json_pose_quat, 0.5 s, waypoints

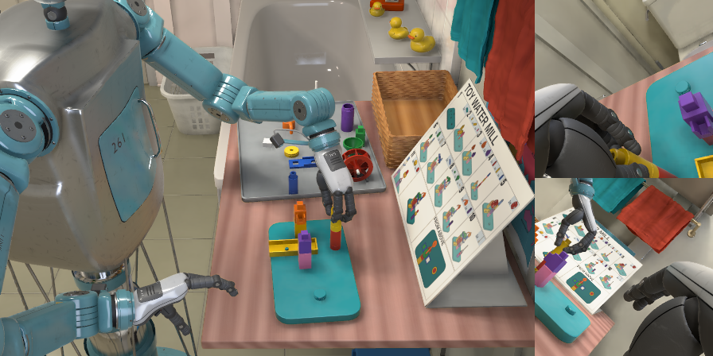R 310 -206 98, 60 30 -74, 66 34 67, 96, tips 15 -12 123, 21 106 124, 4 106 125. L 510 66 113, 3 -1 -100, -61 79 -3, 11, tips 17 -32 124, 22 -56 124, 4 -61 125. Base. Camera 579 -925 930, -16 79 -59, 98 18 -4
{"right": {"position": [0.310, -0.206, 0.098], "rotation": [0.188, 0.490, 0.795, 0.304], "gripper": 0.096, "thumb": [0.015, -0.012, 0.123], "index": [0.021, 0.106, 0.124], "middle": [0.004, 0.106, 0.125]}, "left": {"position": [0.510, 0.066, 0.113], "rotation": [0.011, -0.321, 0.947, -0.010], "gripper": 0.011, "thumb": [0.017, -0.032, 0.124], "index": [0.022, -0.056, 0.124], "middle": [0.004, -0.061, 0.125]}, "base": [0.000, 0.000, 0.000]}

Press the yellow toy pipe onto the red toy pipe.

{"right": {"position": [0.310, -0.206, 0.099]}, "left": {"position": [0.511, 0.068, 0.111], "rotation": [0.011, -0.323, 0.946, -0.011], "gripper": 0.000, "thumb": [0.018, -0.057, 0.114], "index": [0.020, -0.042, 0.119], "middle": [0.004, -0.052, 0.121]}}
